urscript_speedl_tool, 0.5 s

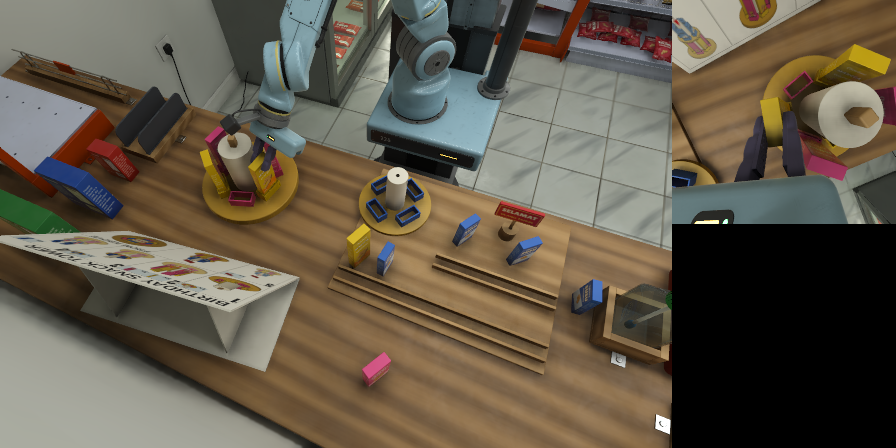R -202 608 489, -44 82 -38, -80 -16 58, 16. Base. Camera 1604, -6 87 48, 100 7 0

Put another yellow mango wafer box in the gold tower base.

speedl(in_tool([-0.034, 0.026, 0.022, 0.21, 0.15, 0.17]), a=5)
rq_move(254)
set_base([0.000, 0.000, 0.000])
